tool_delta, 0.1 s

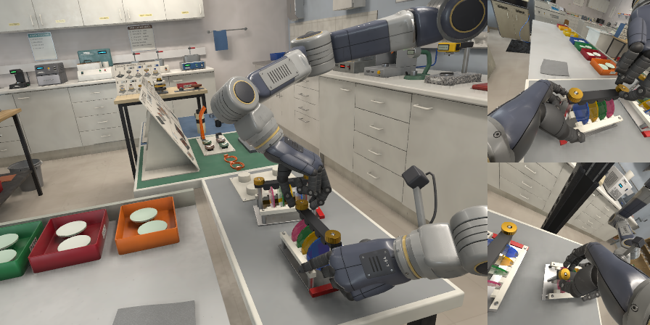R 90 310 588, 1 100 -1, 99 -1 -13, 26, tips 15 26 125, 23 67 125, 6 67 126, -10 41 66, -22 39 59. L 121 377 479, -21 64 74, 96 1 27, 61, tips 16 4 125, 17 -99 126, 6 -45 63, -11 -43 56, -22 -42 51. Base. Camera 1274, -3 35 94, 100 8 0

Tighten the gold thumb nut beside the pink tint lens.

R501499501501501500499t499501500i501500500m500500500r500500500l500500500 L500501501499500500485t499465500i501536501m500500500r500500500l500500500 B500500500
